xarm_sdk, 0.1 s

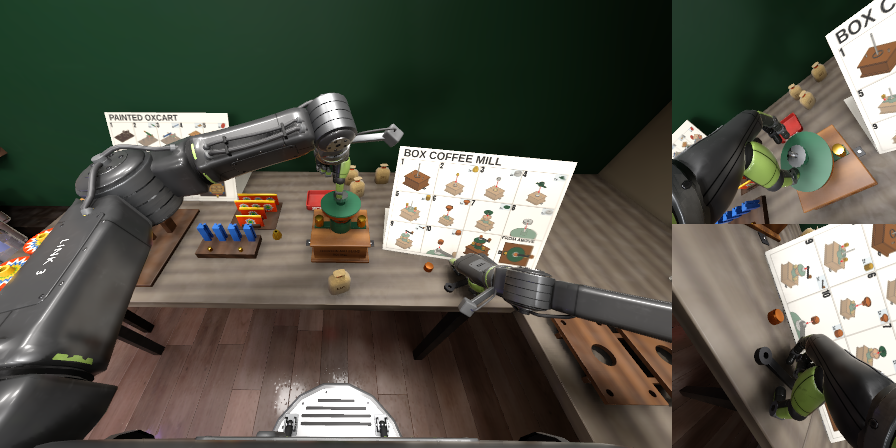R 409 -352 -1, 11 -30 -95, 94 33 0, 23, tips 16 21 107, 17 72 108, 7 44 69, -10 41 61, -22 40 55. L 547 -6 221, 0 1 -100, -100 0 0, 48, tips 15 -15 124, 24 -78 126, 6 -78 125, -10 -40 66, -21 -39 60. Base. Head 0 47. Camera 102 -1 557, 69 0 -73, 0 -100 0
right.set_servo_cartesian([408.9, -352.3, -0.9, -179.9, 18.7, 109.4])
right.set_gripper_position(201)
right.move_thumb(16.3, 20.7, 106.6)
right.move_index(16.6, 72.5, 107.6)
right.move_middle(6.7, 44.4, 69.3)
right.move_ring(-10.2, 40.9, 60.9)
right.move_little(-21.9, 40.0, 54.9)
left.set_servo_cartesian([547.3, -6.3, 221.1, -179.9, 0.3, -89.9])
left.set_gripper_position(424)
left.move_thumb(15.3, -15.4, 124.4)
left.move_index(23.7, -78.5, 125.7)
left.move_middle(6.0, -78.1, 124.9)
left.move_ring(-9.9, -40.1, 66.3)
left.move_little(-20.7, -38.9, 59.6)
base.move(0.0, 0.0, 0.0)
head.move(0.3, 46.6)

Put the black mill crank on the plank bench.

right.set_servo_cartesian([408.9, -352.5, 14.9, -179.9, 18.7, 109.3])
right.set_gripper_position(147)
right.move_thumb(16.8, 27.4, 105.1)
right.move_index(17.6, 66.2, 105.9)
right.move_middle(6.7, 43.8, 73.4)
right.move_ring(-10.3, 40.9, 64.1)
right.move_little(-20.9, 38.9, 58.3)
left.set_servo_cartesian([547.2, -6.7, 221.4, -179.8, 0.3, -89.9])
left.set_gripper_position(427)
left.move_thumb(15.3, -15.0, 124.4)
left.move_index(23.7, -78.4, 125.7)
left.move_middle(6.0, -77.9, 124.8)
left.move_ring(-9.8, -40.3, 65.8)
left.move_little(-21.1, -39.1, 59.5)
base.move(-0.1, 0.1, 0.0)
